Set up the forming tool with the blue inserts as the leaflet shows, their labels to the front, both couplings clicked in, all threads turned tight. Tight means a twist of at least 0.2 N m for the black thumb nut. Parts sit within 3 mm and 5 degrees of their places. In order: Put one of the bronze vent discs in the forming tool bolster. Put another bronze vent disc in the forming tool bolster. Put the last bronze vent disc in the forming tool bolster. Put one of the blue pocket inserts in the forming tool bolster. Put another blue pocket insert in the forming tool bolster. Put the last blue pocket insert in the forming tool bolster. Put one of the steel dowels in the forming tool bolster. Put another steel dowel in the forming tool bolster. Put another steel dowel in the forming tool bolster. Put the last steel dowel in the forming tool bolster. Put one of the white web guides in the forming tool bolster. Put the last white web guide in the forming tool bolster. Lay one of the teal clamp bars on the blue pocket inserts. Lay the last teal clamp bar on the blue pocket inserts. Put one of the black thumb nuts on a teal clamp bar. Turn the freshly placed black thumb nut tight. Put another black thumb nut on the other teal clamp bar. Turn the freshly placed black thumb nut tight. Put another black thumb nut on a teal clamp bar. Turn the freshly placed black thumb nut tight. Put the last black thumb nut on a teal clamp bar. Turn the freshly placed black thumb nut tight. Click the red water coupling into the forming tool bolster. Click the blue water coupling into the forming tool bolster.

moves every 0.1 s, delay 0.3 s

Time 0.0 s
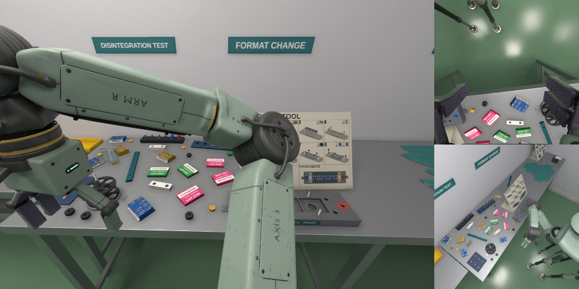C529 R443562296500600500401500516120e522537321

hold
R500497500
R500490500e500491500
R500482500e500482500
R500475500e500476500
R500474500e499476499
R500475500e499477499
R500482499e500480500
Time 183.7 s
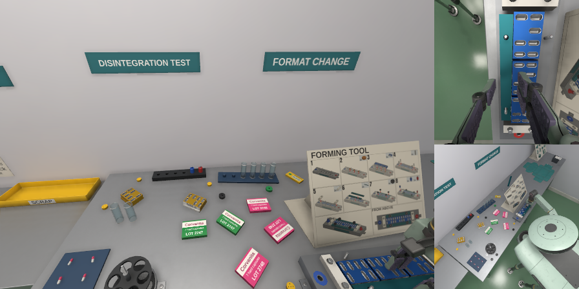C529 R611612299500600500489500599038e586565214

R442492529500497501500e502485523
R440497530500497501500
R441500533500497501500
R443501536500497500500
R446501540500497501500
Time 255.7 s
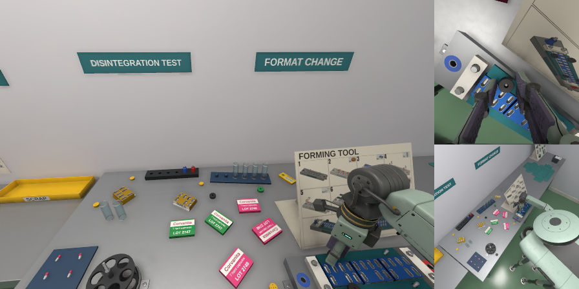C529 R578617314500600500564500577033e591570226

R500500500500438500500e500499499
R500500500500437500500e499494499
R500500500500437500500
R500501500500441500487
R500500501500462500500
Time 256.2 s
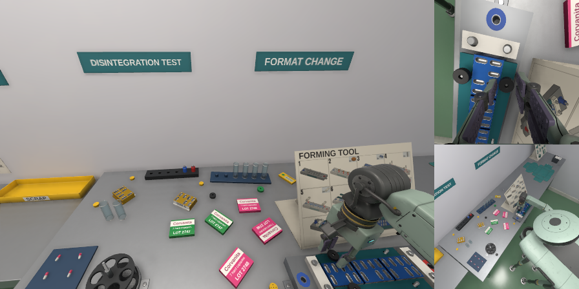C529 R578617314500600500460500592033e590571226

hold
R500500500500497500500
hold
hold
R500500500500525500500
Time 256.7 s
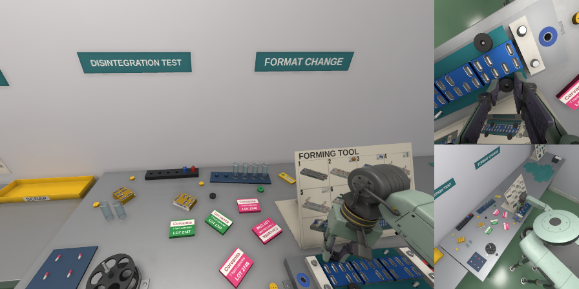C529 R578617314500600500407500538025e591573227

R500500500500549500500
R500500500500561500500
R500500500500563500500e496481497
R500500500500562500500
R500500500500563500500
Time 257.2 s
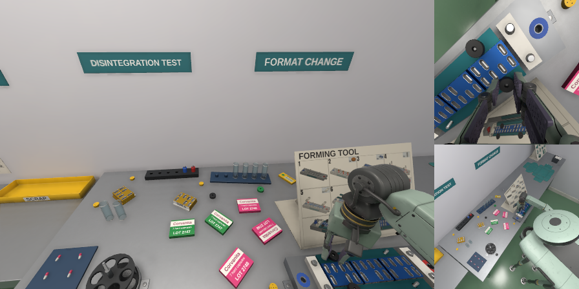C529 R578617314500600500417500556024e591571226

R500500500500564500500
R500500501500564500500
R500500501500563500500
R500500501500563500500
R500500501500562500500
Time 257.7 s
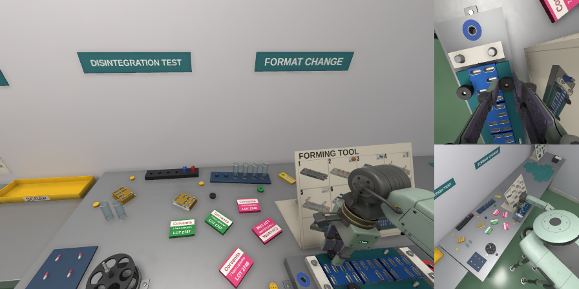C529 R578617314500600500523500597024e589562225

R500500501500562500500e498494501
R500500501500563500500
R500500501500563500500e502504501
R500499501500563500500e501501500
R501499501500563500500e502505500
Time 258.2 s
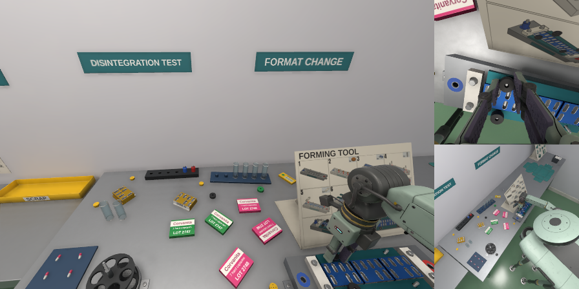C529 R578617314500600500597500522024e586553224

R501499501500563500500e500500500
R501499501500564500500e499497500
R501499501500563500500e500500500
R501499501500563499500e499497500
R501499501500564499500e501503500
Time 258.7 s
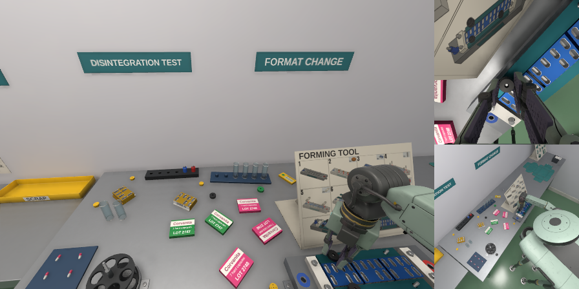C529 R578617314500600500564500423024e586554224

R501499500500564499500e499497500
R501499500500563500500
R501499500500558500510
R501499500500539500508
R501499500500516500500
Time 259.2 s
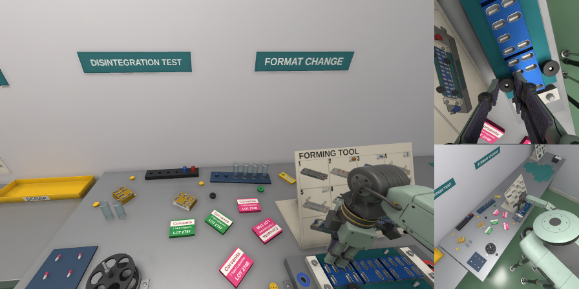C529 R578617314500600500459500409024e586553224

R500500500
R500500500500496500500
R499500500500476500500
R500500500500454500500e508519500
R500500500500442500500
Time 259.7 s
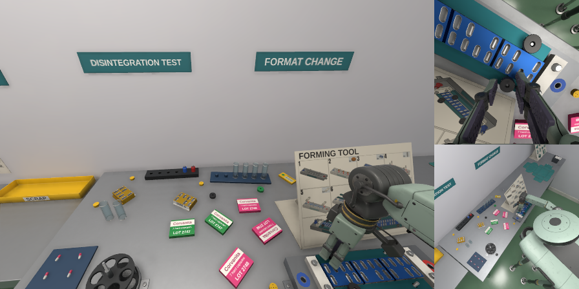C529 R578617314500600500417500445032e584548224

R500500500500441499500
R500501500500441499500
R500501500500439500500
R500500500500439500500
R500500500500440500500e505520502
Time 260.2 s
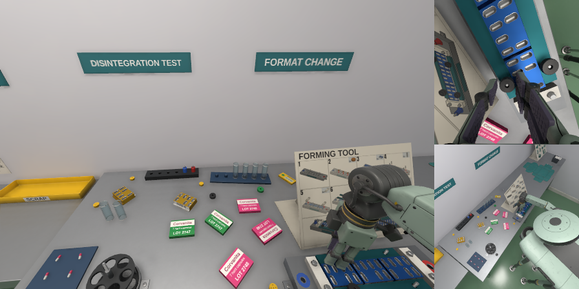C529 R578617314500600500474500403032e587556224

R500500500500441500500
R500500500500439500500
R500500500500440500500
R499500500500440500500
R500501500500440500500e502508502
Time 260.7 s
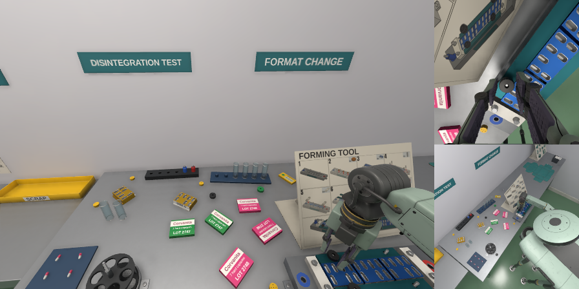C529 R578617314500600500572500430032e589565225

R500500500500440500500e500498499
R500500500500441500500
R500500500500440500500
R500500500500439500500e499496499
R500500500500440500500
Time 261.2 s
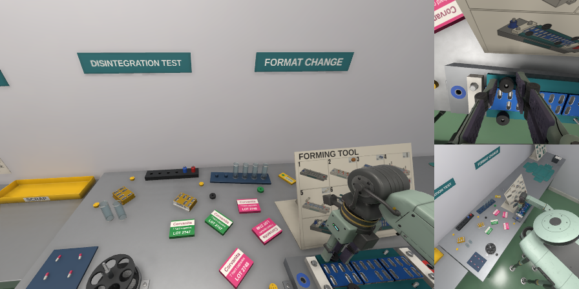C529 R578618314500600500596500528032e590570226

R500499500500440500500
R500500500500440500500e500500500
R501500500500440500500e499493498
R500500499500445500484
R500500500500463500500
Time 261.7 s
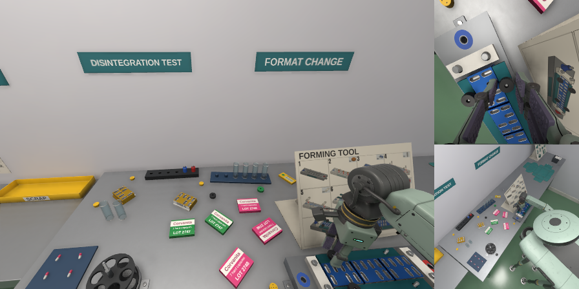C529 R578617314500600500522500597032e591571226

hold
hold
hold
hold
R500500501500500500491
